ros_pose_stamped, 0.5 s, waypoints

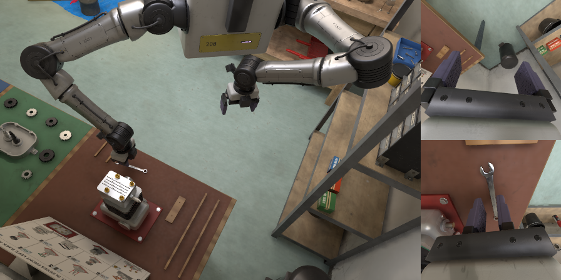R 250 -397 53, 1 0 -100, -87 50 0, 22. L 250 12 319, 0 0 -100, 0 100 0, 94. Base. Camera 877 -327 1164, -50 21 -84, 22 97 12
right_pose: {position: {x: 0.2505, y: -0.3973, z: 0.0530}, orientation: {x: -0.502, y: 0.865, z: 0.000, w: 0.003}}
right_gripper: {position: 0.0218}
left_pose: {position: {x: 0.2504, y: 0.0117, z: 0.3193}, orientation: {x: 0.000, y: 1.000, z: 0.000, w: 0.000}}
left_gripper: {position: 0.0940}
base: {forward: 0.0000, left: 0.0000, turn_left: 0.000}

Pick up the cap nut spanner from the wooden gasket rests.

right_pose: {position: {x: 0.2493, y: -0.3954, z: 0.0124}, orientation: {x: -0.497, y: 0.868, z: 0.000, w: -0.001}}
left_pose: {position: {x: 0.2503, y: 0.0115, z: 0.3191}, orientation: {x: 0.000, y: 1.000, z: 0.000, w: 0.000}}
